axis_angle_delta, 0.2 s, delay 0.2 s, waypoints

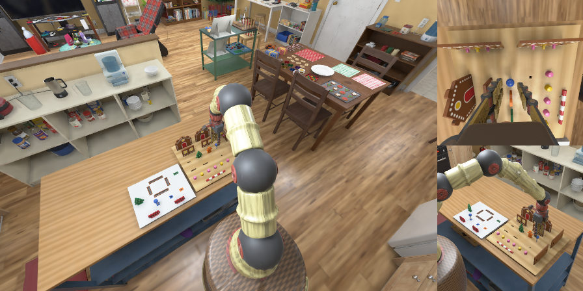R 650 -277 964, 0 1 -100, -100 6 0, 36. Base. Camera 42 143 1846, 50 -36 -78, -58 -81 0

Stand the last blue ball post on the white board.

position: 0.0 0.0 -2.4; rotation: -0.24 -0.83 -0.50 0.5
base: 0.0 -0.1 0.0
